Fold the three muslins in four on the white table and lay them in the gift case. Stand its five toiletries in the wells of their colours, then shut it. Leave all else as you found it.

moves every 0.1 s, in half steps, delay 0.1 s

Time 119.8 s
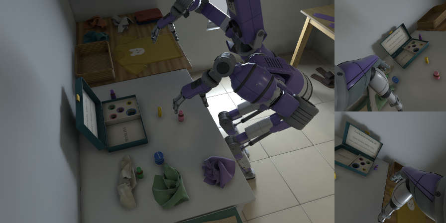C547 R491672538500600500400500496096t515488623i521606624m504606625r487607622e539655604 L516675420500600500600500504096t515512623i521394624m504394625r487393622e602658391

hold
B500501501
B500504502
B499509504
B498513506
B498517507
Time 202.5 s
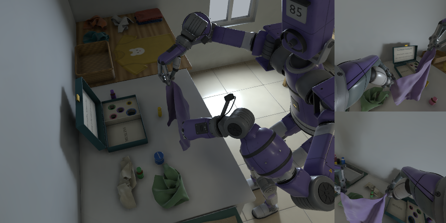C547 R496653430496593464408483465000t512545624i522550625m502549625r488547622e538652518 L513672390487581557599505516000t514453624i523448626m504457623r488453622e596674328

R509542515500490488500 L496464488467506500500
R510540511500492488500e510512521 L495466492468506501500
R506524506502496494500e505506510 L498480496481504500500
R502506504501498498500e502502504
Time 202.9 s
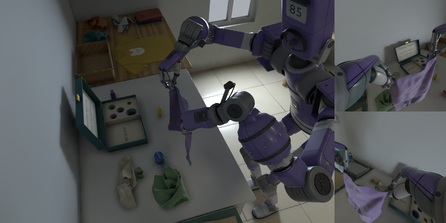C547 R499663433506593465409491459000t512545624i522550625m502549625r488547622e540657523 L512665386489593536599508510000t514452624i523448626m504457623r488453622e590665331

L500500500
hold
R500502500 L500500500
hold
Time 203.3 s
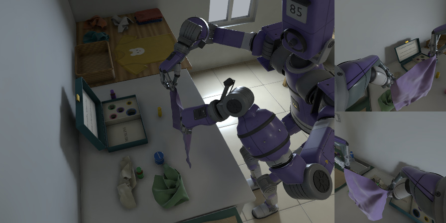C547 R499664434507594465410491458000t512545624i522550625m502549625r488547622e541657523 L512664386489594533599508509000t514452624i523448626m504457623r488453622e589664331

hold
hold
hold
hold
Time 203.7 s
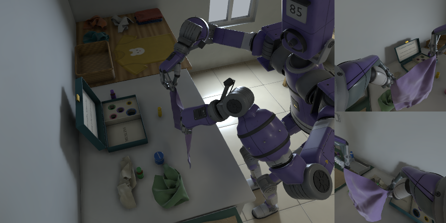C547 R499664434507594465410491458000t512545624i522550625m502549625r488547622e541657523 L512664386489594533599508509000t514452624i523448626m504457623r488453622e589664331

hold
hold
hold
hold
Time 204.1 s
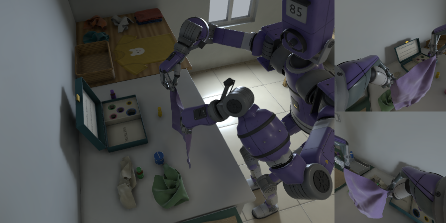C547 R499664434507594465410491458000t512545624i522550625m502549625r488547622e541657523 L512664386489594534599508509000t514452624i523448626m504457623r488453622e589664331

hold
hold
hold
hold
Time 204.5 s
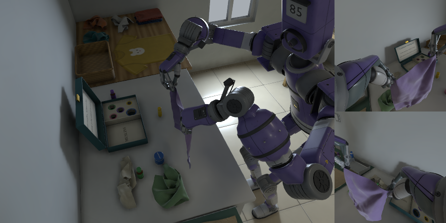C547 R499664434507594465410491458000t512545624i522550625m502549625r488547622e541657523 L512664386489594534599508509000t514452624i523448626m504457623r488453622e589664331

hold
hold
hold
hold
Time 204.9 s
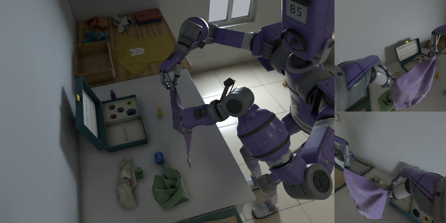C547 R499664434507594465410491458000t512545624i522550625m502549625r488547622e541657523 L512664386489594534599508509000t514452624i523448626m504457623r488453622e589664331

hold
hold
hold
R487512499 L487512494
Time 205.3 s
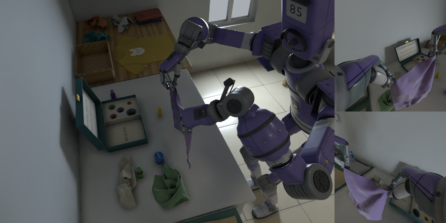C547 R499664434507594465410491458000t512545624i522550625m502549625r488547622e541657523 L512664386489594534599508509000t514452624i523448626m504457623r488453622e589664331

R473524497 L476526489
R472530496 L473530490
R476528496 L478528490499500502500
R482528498 L485528493
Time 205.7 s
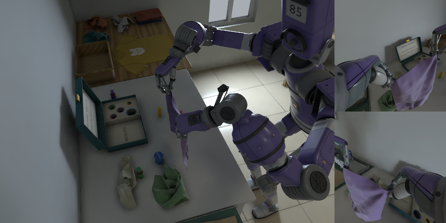C547 R494669433507594465410492458000t512545624i522550625m502549625r488547622e540659522 L507669384489594533599508509000t514452624i523448626m504457623r488453622e588666332

R488528500 L490528493
R492530502 L493528496
R494530501 L497530498
R502530501501500498500 L503530499501500498500
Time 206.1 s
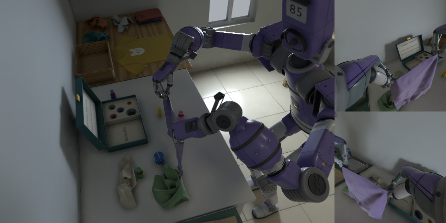C547 R491675433507594465410491458000t512545624i522550625m502549625r488547622e540662522 L505675383489594533599509509000t514452624i523448626m504457623r488453622e589669332

R511530502502500497500 L508532503500500496500e512508493
R515530503502500497500 L514530504500500496500
R517530504502500497500 L518528505500500496500
R518528505 L518528505
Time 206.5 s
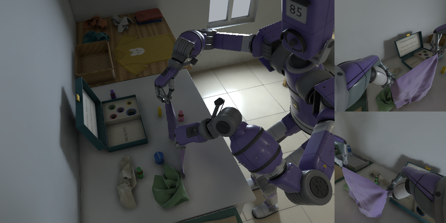C547 R494682433509594467410494458000t512545624i522550625m502549625r488547622e541665524 L508682383491594534599506509000t514452624i523448626m504457623r488453622e592671331

R519524507500500496500 L518526505499500497500
R522524507 L520524506
R523522505501500498500 L522522507499500497500
R523522505502500497500e509500515 L524522506500500496500
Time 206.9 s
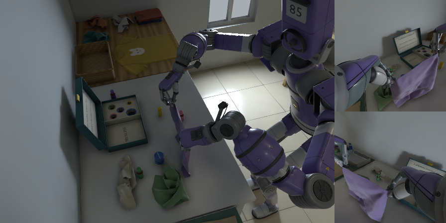C547 R498687435511594467409496458000t512545624i522550625m502549625r488547622e543668527 L512687385493594533599505509000t514452624i523448626m504457623r488453622e595674329

R524520506 L524522506
R526520507 L524520506
R526522507502500497500 L526520507499500497500
R526520507 L526520507500500496500
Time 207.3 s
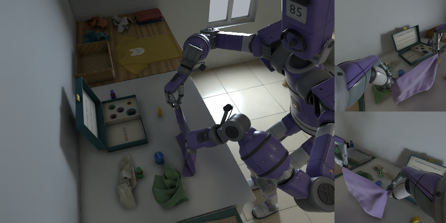C547 R504692436512594468409497458000t512545624i522550625m502549625r488547622e546669530 L518692386494594534600503509000t514452624i523448626m504457623r488453622e599676328

R526520507 L527522506
R526522507501498498500 L526520507499500497500
R524522506502498497500 L526520507499502497500
R524522506500500496500 L524522506500500496500t505466481
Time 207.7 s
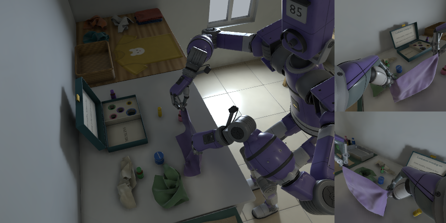C547 R510697438514594469410499457000t512545624i522550625m502549625r488547622e548670533 L524697388496594534600501509000t515451624i523447626m504457623r488453622e602678326

R526522505500500496500 L523522505
R524522506502500497500 L524522506501500498500
R524520506 L524520506501500498500
R524522506502500497500 L524522506500500496500
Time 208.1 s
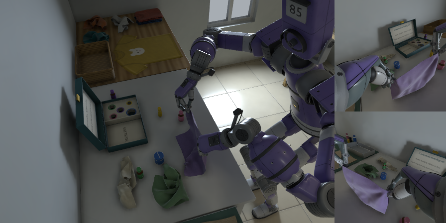C547 R515702439516594470409502458000t512545624i522550625m502549625r488547622e551672536 L529702389498594534600499509000t515451624i523447626m504457624r488453622e606680325

R524522506 L523522508
R524522506 L523522508499500497500
R524522506502500497500 L524522506499500497500
R524522506 L524522506500500496500
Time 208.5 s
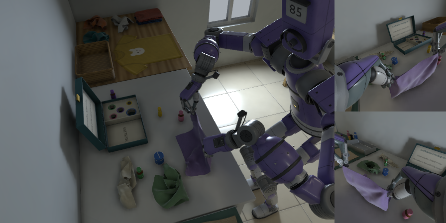C547 R521706441517594470409503458000t512545624i522550625m502549625r488547622e553673538 L535706391500594534600497509000t515451624i523447627m504457624r488453622e610681324

R522522507 L523522505
R511512505499500497500 L512514503
R504504500 L504504500
L500500500
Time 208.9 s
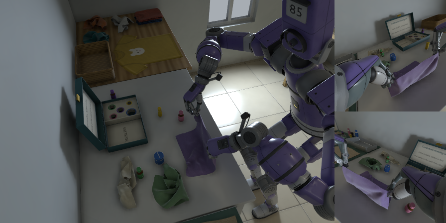C547 R525710442519594471410505458000t512545624i522550625m502549625r488547622e555674540 L538710392502594534599495509000t515451624i523447627m504457624r488453622e613682324

hold
hold
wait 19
R498500499 L498500499
R486504496506500499500 L486504496498500496500e486496503
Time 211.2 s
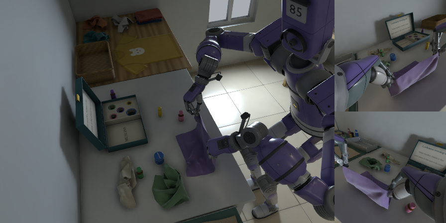C547 R525710442519594471410505458000t512545624i522550625m502549625r488547622e555674540 L538710392502594534599495509000t515451624i523447627m504457624r488453622e613682324

R474508493508502498500 L473508494494498494500e470498509
R469512489509502497500 L468512491494498494500
R470512490509502497500 L469512492495498492500
R474512493508502498500e480498475 L471512493494498491500
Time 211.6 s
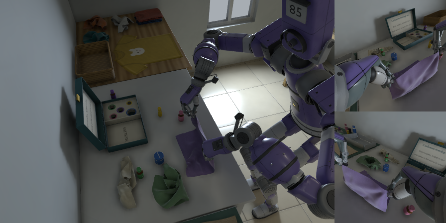C547 R520712440521595475409509459000t512545624i522550625m502549625r488547622e551675535 L534712390505595532599492510000t515450624i523447627m504458623r488453622e608682325

R474516493509502497500e480496475 L471514493493498493500
R474516493508502495500 L474516493494498494500
R477518492505502496500 L474518493497498493500
R478520493503500495500 L476520494500498493500
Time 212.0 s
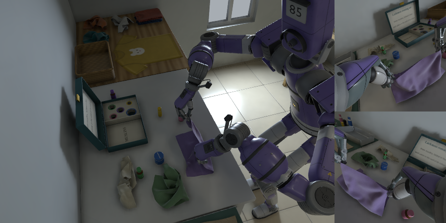C547 R514715439523595481409514461000t512545624i522550625m502549625r488547622e547675530 L528715389510596528598486512000t515450623i523446627m504458623r488453622e602683328

R478524493504500493500 L477522495500500493500
R479526496504500493500 L477526495502500494500
R480526494502500494500 L477526495502500494500
R482526495502500494500 L480528494500500493500
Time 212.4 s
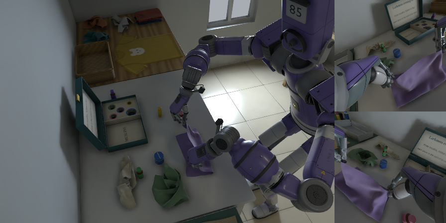C547 R510720438528595484410520461000t512545624i522550625m502549625r488547622e545677526 L523720387515595528597481512000t515450623i523446627m504458623r488453622e598685331

R483528496503500495500 L482528495499500494500
R484530495503500495500 L483530494500500493500
R484528495502502494500 L484528495502500494500
R486528496502502494500 L486528496502498494500
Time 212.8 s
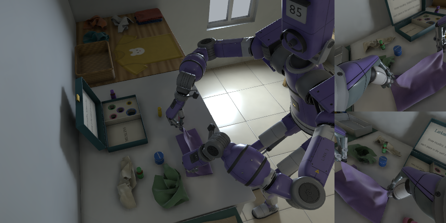C547 R506726436532594486411525462000t512545624i522550626m502549625r488547622e544680522 L519726386521594528596475511000t515450623i523446627m504458623r488453622e595687334

R489528495503500495500 L487530499500498493500
R489530498504500493500 L488532497500500493500
R489532498503500492500 L488530497502500494500
R489532498502500494500 L489530498500500496500
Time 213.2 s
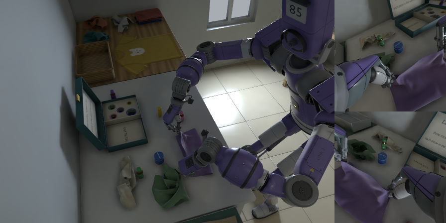C547 R503732436537592487412530463000t512545624i522550626m502549625r488547622e543682518 L516733385526592529595470512000t515450623i523446627m504458623r488453622e592689337

R492532497503500495500 L492532497499500494500
R497518498 L496520500
hold
R500500500500500500500
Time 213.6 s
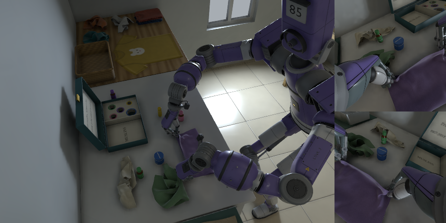C547 R502738435540591489413534463000t512545624i522550626m502549625r488547622e542684515 L514738385529591530593466511000t515450623i523446627m504458623r488453622e590690339

hold
hold
hold
Rt507533481 L500500500501500498500t505468482i495524489
Rt506523488i498485493m503494496r499504500 Lt503479489i496519491m501500498r499496500
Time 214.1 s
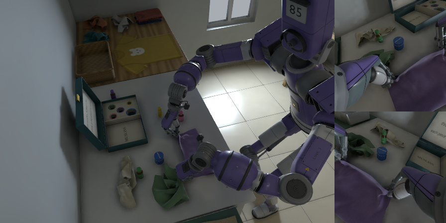C547 R502739435540591489413534463000t512545624i522550626m502549625r488547622e542684515 L514738385529591529594466512000t515450623i523446627m504458623r488453622e590690339

Rt504501497i500503499m502508500r499514501 Lt501503498i498503497m500487501r500489500
Rt503485501i500513500m501512500r500515500 Lt501514501i498491499m499479504r500485501
Rt503482501i501514500m500513500r501509499 Lt500522502i499489500m500483503r501491499
Rt502483502i500512500m501509500r501506499 Lt500527503i497491499m500484503r500492499
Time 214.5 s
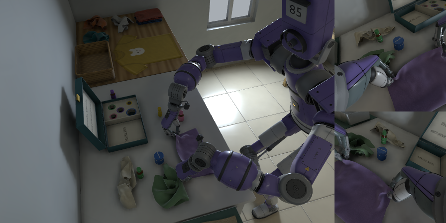C547 R502738435540591489413534463000t513542623i521555625m504557625r487559622e542684515 L514738385530591530593466511000t515450621i523442626m504452622r487442622e590690339

Rt500494501i500505500m500504500r500504500 Lt499514501i498497499m500491500
Ri500501500m500501500 Lt499503500i499501499m500496500
Rt500502500i500499500 Lt500498500m500498501
hold
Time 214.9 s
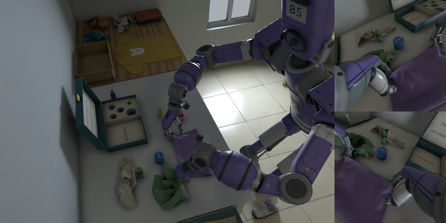C547 R502738435540591489413534463023t515528625i521566625m504565625r487565622e542684515 L514738385530591530593466511023t515473624i521435625m504435625r487435621e590690339

hold
Lt500499500
R497492501 L498492496
R492480502 L494478494
R489470502 L493470493e492480495
R492468502 L492468495
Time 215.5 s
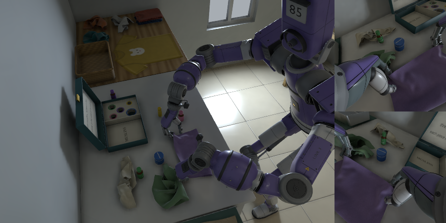C547 R501736435540591489413534463021t515529625i521565625m504565625r487565622e542683515 L514736384530591530593466511021t515471624i521435625m504435626r487434621e590689339

R495466504497500501500e496480509 L496468495498506503500m500501500
R498464506491502503500 L501466498497518508500
R503462509485504505500 L506464502495526511500
R508460510484502506500 L509462504494528513500
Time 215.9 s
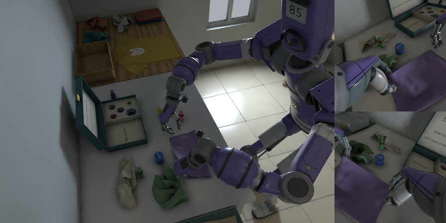C547 R500729436539591486413532463021t515529625i521565625m504565625r487565622e542680517 L513729383529592527595469506021t515471624i521435625m504435626r487434621e589686338

R510458511483502508500 L511464505494530513500
R511462509484504506500 L514470504496530514500
R510464511482504505500 L514478504496530514500
R510468514482504505500 L512486503497530512500
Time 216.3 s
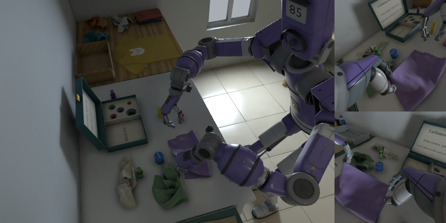C547 R501720438534590474410522462021t515529625i521565625m504565625r487565622e545679525 L515722384524596517597479485021t515471624i521435625m504436626r487434621e591683335

R510472514484502502500 L511492505499532509500
R509472513486502500500 L511496505500532507500
R506472513486502500500 L509498504500532507500
R506474516486504500500 L509498504500532507500
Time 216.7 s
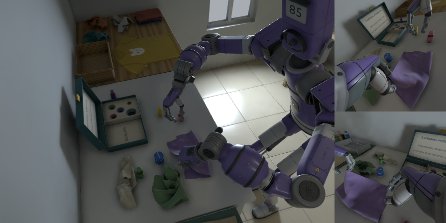C547 R503713440531587462409515461021t515529625i521565625m504565625r487565622e550677533 L517720385519598510592486463021t515471624i521435625m504436626r487434621e593683333

R507476519486504500500 L511498502500532507500
R507476519484502499500 L511498502499534509500
R507478519485502497500 L511498505499534509500e505494496
R506478520487502499500 L511498505500532507500
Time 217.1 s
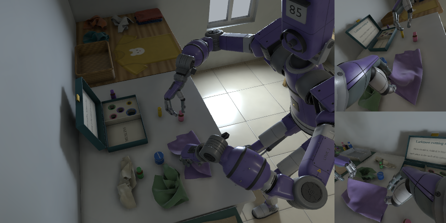C547 R505707444529582452408510462021t515529625i521565625m504565625r487565622e555676539 L520719385515599505580491441021t515471624i521435625m504436626r487434621e595683332

R505478522486502500500 L511498502500532507500
R505480522486504500500 L512500503500532507500
R504482524486504500500 L512500503500532507500
R505482525486502500500 L512500503500532507500
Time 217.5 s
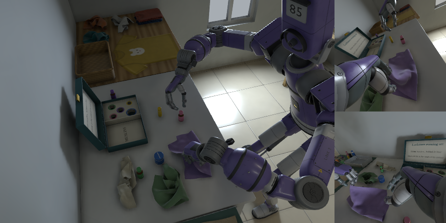C547 R506702448528577442407507463021t515529625i521565625m504565625r487565622e560674545 L522719386509600502563496423021t515471624i521435625m504436626r487434621e595683332

R507484526486502500500 L512500503500532507500
R506486528484502499500 L512500503500532507500
R504488527484502499500 L512498503500532507500
R504490527486504500500 L509498504500532507500
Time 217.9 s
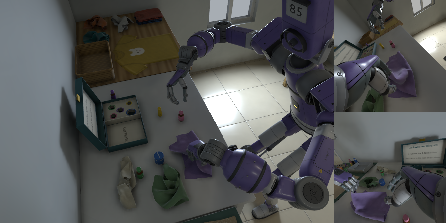C547 R507698453527570433407502464021t515529625i521565625m504565625r487565622e567671551 L524719386504600500542499409021t515471624i521435625m504436626r487434621e595683332

R503492521490502501500 L508500503500524504500
R502496511496500500500 L504500500501512503500
hold
hold
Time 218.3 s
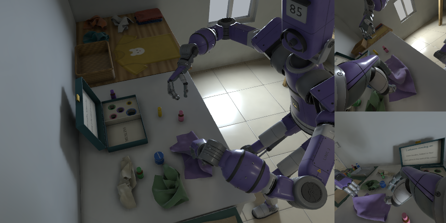C547 R508696458526564428406500466021t515529625i521565625m504565625r487565622e571669554 L526718387499600500526500403021t515471624i521435625m504436626r487434621e595684333

hold
hold
Lt500495500i500504500m500506500r500504500
hold
Lt500495500i500504500m500506500r500504500
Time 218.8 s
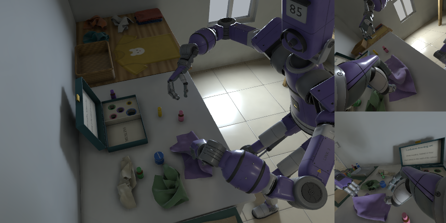C547 R508696458526564428406500466021t515529625i521565625m504565625r487565622e571669554 L526719387500600500526500403015t515469624i521437625m504439626r487437621e595684333

Lt500496500i500505500m500506500r500504500
Lt500496500m500506500r500504500
Lt500496500i500505500m500506499r500504500
Lt500495500i500505500m500506499r500504500
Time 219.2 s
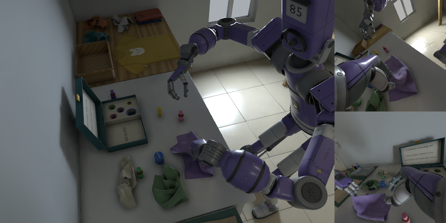C547 R508696458526564428406500466021t515529625i521565625m504565625r487565622e571669554 L526718387500600500526500403004t515463624i521443625m504446626r487442621e595684333

Lt500495500i500505500m500505500r500504500
Lt500495500i500506500m500504500r500505500
Lt500493500i500506499m500503500r500505500
Li500507498r500505500
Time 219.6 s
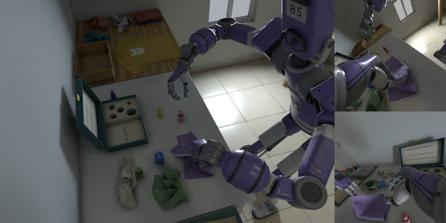C547 R508696458526564428406500466021t515529625i521565625m504565625r487565622e571669554 L526718387499600500526500403000t515461625i521447626m504452626r487447621e595684333

Lt500494498i500505498r500505500
Lt501488496i499510497m500503498
Lt501486495i499511496m500504498
hold
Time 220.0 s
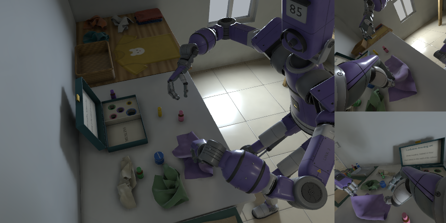C547 R508696458526564428406500466021t515529625i521565625m504565625r487565622e571669554 L526718387500600500526500403000t515459626i522447626m504454625r487453622e595684333

hold
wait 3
R500500500498500499500t500497500i500502500m500502500r500503500 L497480508501488498500
Rt500492500i500508500m500508500r500508500 L493460515504478498500
R499498502498500499500t500490500i500510500m500510500r500510500 L490452515504474498500
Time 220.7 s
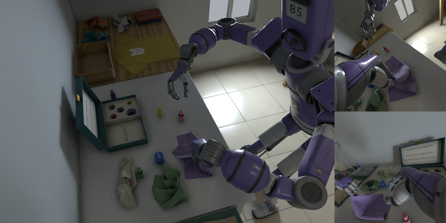C547 R508696457527564428406500466022t515528625i521565625m504566625r487566622e571669554 L526717387500600501529501404000t515458625i523447626m503455625r487453621e595683333

Ri500507500m500507500r500507500 L491452513504474498500
R500498500498500499500 L491452513504474500500e498478492
L491454513504474500500
R500496500497500501500 L491454513506474499500
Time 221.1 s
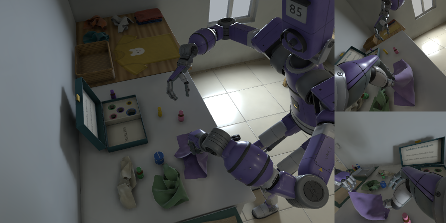C547 R508696458527563427406500466041t515519625i521575625m504575625r487576622e571669554 L524706391501600504548503412000t515458625i523447626m503455625r487453621e594679332

R500496500497500501500 L491454511506474499500
R500498500497500498500 L491454511506474499500
R500498500495500497500 L489456510506474502500
R498498499492502497500 L489458510508476503500
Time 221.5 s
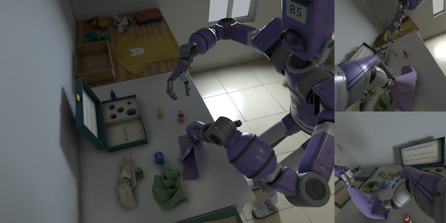C547 R508695458527561426406500466042t515519625i521575625m504575625r487576622e571669554 L522696393500600508564506424000t515458625i523447626m503455625r487453621e592676331

R498498499492502497500 L489456510507476504500
R496496500492502497500 L489458510507474504500
R494496498492502497500 L487460509508474503500
R495498497492502497500 L487460509508476503500
